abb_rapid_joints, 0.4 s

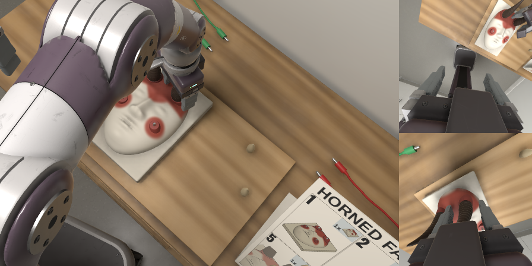R joints 0 54 27 66 1 34 33, 532 -187 102, 0 1 -100, -55 -84 0, 62. L joints -28 -1 26 105 0 50 28, 349 39 364, 0 0 -100, 0 -100 0, 94. Torso joints 885. Base. Camera 194 -342 857, 34 10 -94, 42 -91 6
T_ROB_R: MoveAbsJ [-0.1,54.1,26.5,65.6,0.5,33.7,32.7], vmax, fine, tool0;
T_ROB_R: g_MoveTo 62.1;
T_ROB_L: MoveAbsJ [-27.6,-1.4,26.2,105.4,0.0,49.9,27.6], vmax, fine, tool0;
T_ROB_L: g_MoveTo 94.0;
Set_torso [884.7];
Set_base [0.0,0.0,0.0];

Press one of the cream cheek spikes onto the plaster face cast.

T_ROB_R: MoveAbsJ [0.8,44.6,25.8,71.1,0.5,38.4,31.9], vmax, fine, tool0;
T_ROB_L: MoveAbsJ [-27.7,-1.5,26.2,105.5,-0.1,49.9,27.7], vmax, fine, tool0;
Set_base [0.1,0.0,0.0];
